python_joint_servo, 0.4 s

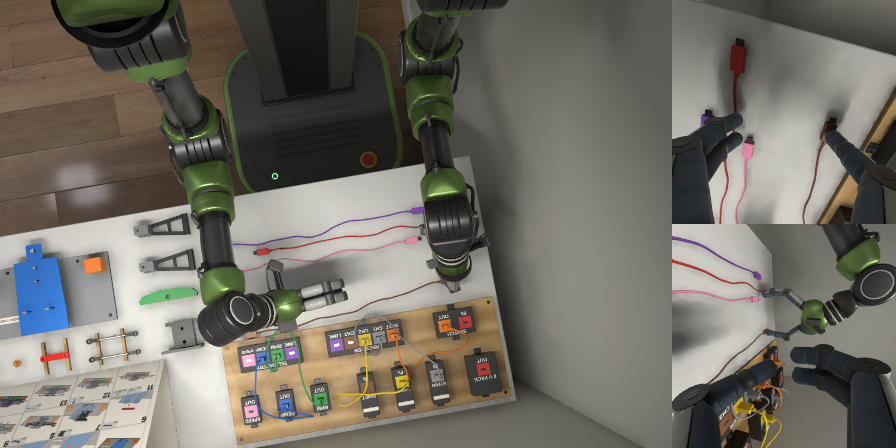R joints -2 8 107 38 -109 -79, 487 -7 115, -7 97 -25, -7 25 97, 13, tips 0 -16 129, 12 15 130, -12 15 131. L joints -7 -5 124 -9 -84 -166, 455 190 25, -7 -1 -100, 99 15 -7, 91, tips 0 55 145, 12 -52 147, -12 -53 146. Torso joints 574. Base. Camera 461 -22 1401, -7 2 -100, 18 98 0
right.servo_j([-0.038, 0.140, 1.865, 0.662, -1.906, -1.379])
right.gripper.move(0.013)
right.move_thumb(0.000, -0.016, 0.129)
right.move_index(0.012, 0.015, 0.130)
right.move_middle(-0.012, 0.015, 0.131)
left.servo_j([-0.124, -0.089, 2.172, -0.163, -1.472, -2.900])
left.gripper.move(0.091)
left.move_thumb(0.000, 0.055, 0.145)
left.move_index(0.012, -0.052, 0.147)
left.move_middle(-0.012, -0.053, 0.146)
torso.move(0.574)
base.move(0.000, 0.000, 0.000)

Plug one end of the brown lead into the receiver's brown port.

right.servo_j([-0.037, 0.141, 1.864, 0.663, -1.906, -1.380])
right.gripper.move(0.014)
right.move_index(0.012, 0.015, 0.131)
left.servo_j([-0.123, -0.085, 2.210, -0.161, -1.511, -2.906])
left.gripper.move(0.072)
left.move_thumb(0.000, 0.042, 0.141)
left.move_index(0.012, -0.040, 0.142)
left.move_middle(-0.012, -0.040, 0.141)
